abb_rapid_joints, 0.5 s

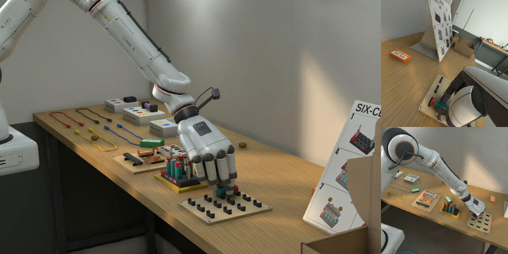R joints 39 37 104 -81 29 117, 534 -477 34, 20 -2 -98, -8 -100 0, 5, tips 22 47 177, 22 85 178, 9 62 102, -14 57 91, -30 56 83. Torso joints 510. Camera -331 -1728 567, 51 83 -24, 85 -53 -3
MoveAbsJ [39.2,36.8,104.2,-80.8,29.1,117.1], vmax, fine, tool0;
g_MoveTo 4.7;
Set_thumb [21.7,47.3,176.8];
Set_index [22.2,84.6,178.5];
Set_middle [9.2,61.9,102.2];
Set_ring [-13.8,57.4,91.2];
Set_little [-30.4,55.6,82.5];
Set_torso [510.0];

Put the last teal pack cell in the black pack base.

MoveAbsJ [40.3,34.4,107.3,-82.2,28.2,118.1], vmax, fine, tool0;
g_MoveTo 9.2;
Set_thumb [21.6,43.8,176.8];
Set_index [21.4,88.1,178.2];
Set_middle [9.2,62.2,104.4];
Set_ring [-13.9,57.1,91.6];
Set_little [-30.4,55.6,83.5];
